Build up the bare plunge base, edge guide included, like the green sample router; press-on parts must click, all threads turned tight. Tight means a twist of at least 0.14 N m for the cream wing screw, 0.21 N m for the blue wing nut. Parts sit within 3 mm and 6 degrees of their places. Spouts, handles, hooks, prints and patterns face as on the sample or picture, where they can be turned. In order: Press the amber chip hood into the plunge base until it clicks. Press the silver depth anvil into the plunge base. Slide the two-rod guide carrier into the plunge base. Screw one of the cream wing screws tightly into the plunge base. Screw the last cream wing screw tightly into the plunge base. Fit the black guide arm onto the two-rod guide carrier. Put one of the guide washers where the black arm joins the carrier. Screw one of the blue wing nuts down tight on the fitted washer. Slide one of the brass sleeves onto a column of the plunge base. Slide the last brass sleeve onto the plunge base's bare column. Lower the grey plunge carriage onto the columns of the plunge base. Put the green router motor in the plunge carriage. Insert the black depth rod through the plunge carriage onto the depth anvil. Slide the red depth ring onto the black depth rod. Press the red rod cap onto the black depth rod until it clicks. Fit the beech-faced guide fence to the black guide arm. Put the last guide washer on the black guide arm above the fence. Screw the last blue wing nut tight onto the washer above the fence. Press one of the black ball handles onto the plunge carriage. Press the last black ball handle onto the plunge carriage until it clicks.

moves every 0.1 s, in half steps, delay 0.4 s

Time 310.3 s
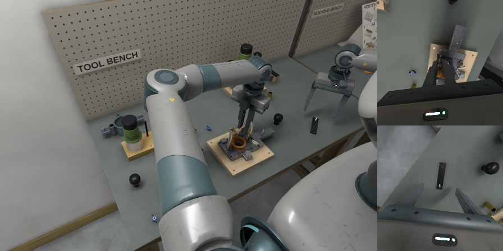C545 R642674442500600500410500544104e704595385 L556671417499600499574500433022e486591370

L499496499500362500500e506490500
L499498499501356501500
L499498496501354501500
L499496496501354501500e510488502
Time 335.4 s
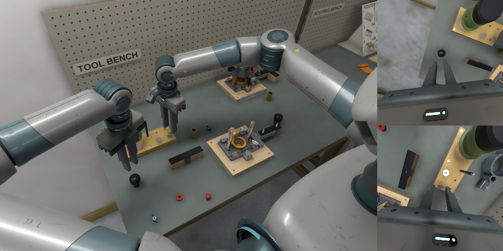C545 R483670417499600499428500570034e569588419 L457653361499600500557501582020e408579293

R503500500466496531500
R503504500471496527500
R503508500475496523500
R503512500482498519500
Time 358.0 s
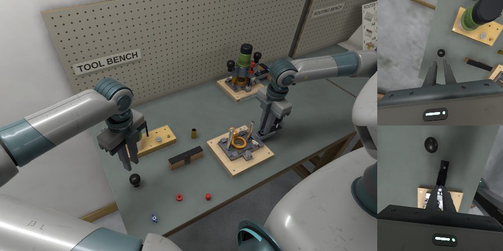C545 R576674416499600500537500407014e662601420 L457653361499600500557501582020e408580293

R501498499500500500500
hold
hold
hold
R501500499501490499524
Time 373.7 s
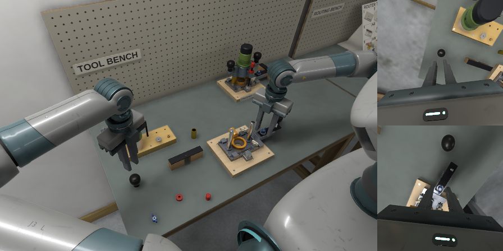C545 R576674416500600500586500449039e660601421 L457653361499600499557501582020e408580293

R500498497500352500500e497494503
R499498499501352501500
R501498499501352501500
R501498499500352500500e497492503
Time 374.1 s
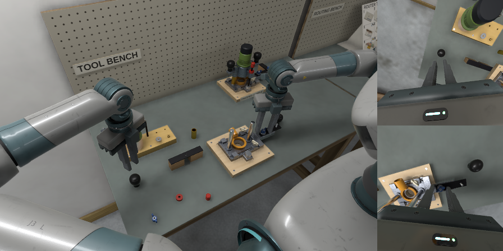C545 R576674416500600500596500529039e660601421 L457653361499600500557501582020e408580293

R501498499500352500500
R500498497500352500500
R500498497499352501500
R500498497499352501500e496496501
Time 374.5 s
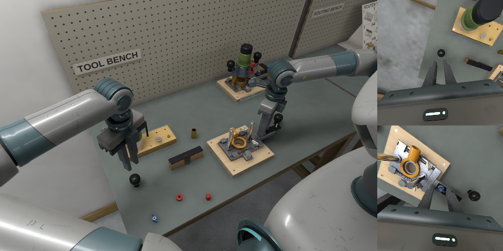C545 R576674416500600500552500585039e660600421 L457653361499600500557501582020e408580293

R501498499500352500500
R501498499501352501500
R501500499501352501500e499494501
R501500499500352500500
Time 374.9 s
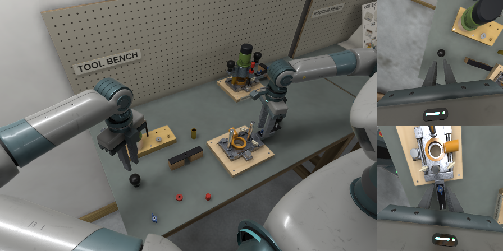C545 R576674416500600499462501592039e660599421 L457653362499600500557501582020e408580293

R500498497500352500500
R500498497500352500500
R500498497500352500500e496496504
R501498499500352500500
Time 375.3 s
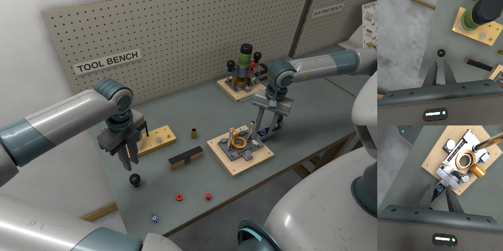C545 R576674416500600500406500534039e660598421 L457653361499600499557501582020e408580293

R501498499500352500500
R501498499500352500500
R501498499501352501500e499496501
R501498499501360501500
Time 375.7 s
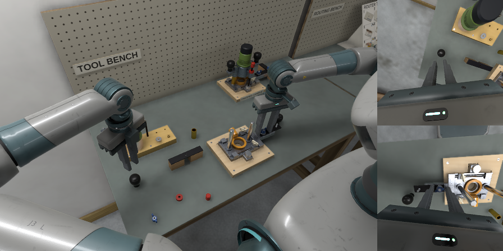C545 R576674416500600500407500462039e660598421 L457653362499600500557501582020e408580293

R500498497500398500500
R500498497500444500500
R499498499500478500500
hold
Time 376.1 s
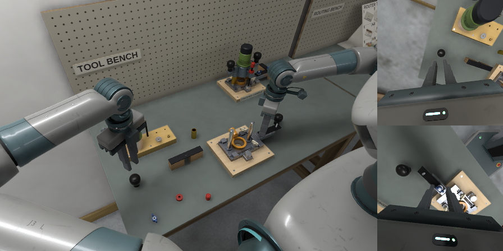C545 R576674416500600500466500406039e660598421 L457653362499600500557501582020e408580293

hold
hold
R501498499500510500461
R501498499500526500500
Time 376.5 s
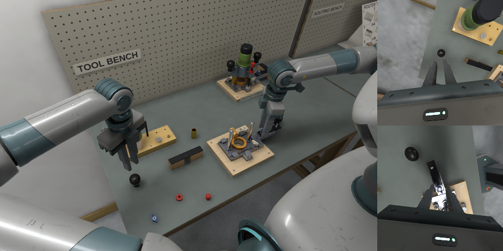C545 R576674416500600500499500400039e660597421 L457653362499600500557501582020e408580293

R501498499500564500500
R502498496500602500500e497500503
R502498496500630500500
R502498496500642500500
R500498494500646500500e497502503
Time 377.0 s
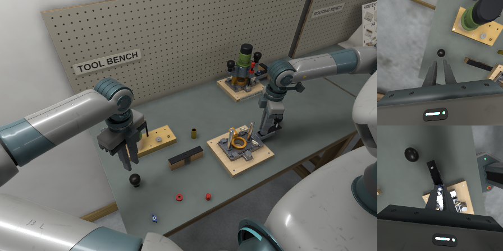C545 R576674416500600500491500400014e660597421 L457653362499600499557501582020e408580293

R500498494500648500500
R500498494499648499500
R500498494499648499500e497502503
R499498493500648500500
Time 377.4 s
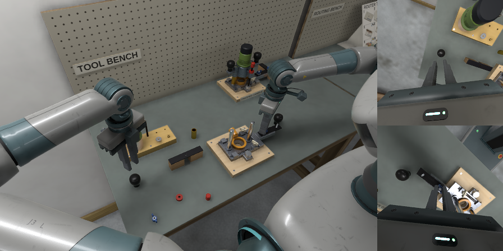C545 R576674416500600500429500429014e660598421 L457653362499600499557501582020e408580293

R499498493500650500500
R499498493500650500500
R497498494499648501500e493504501
R496498493500648500500
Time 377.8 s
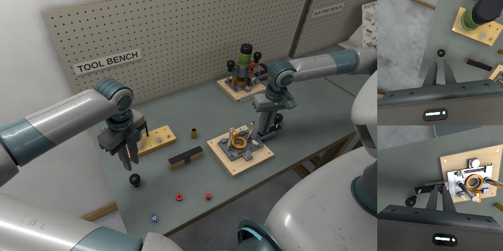C545 R576674417500600500400500505014e660598421 L457653362499600499557501582020e408580293

R496498493500648500500
R497498494500648500500e491504503
R497498494499648501500
R496498496499648501500
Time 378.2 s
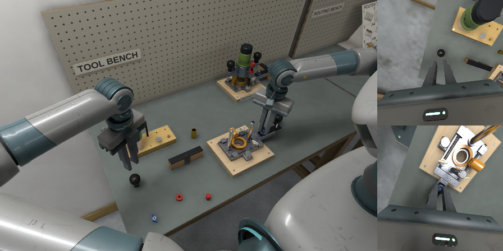C545 R576674416500600500437500577014e661599420 L457653362499600499557501582020e408580293

R496498496499648499500e493502504
R497498497499648499500
R497498497499648499500
R497498497500638500500
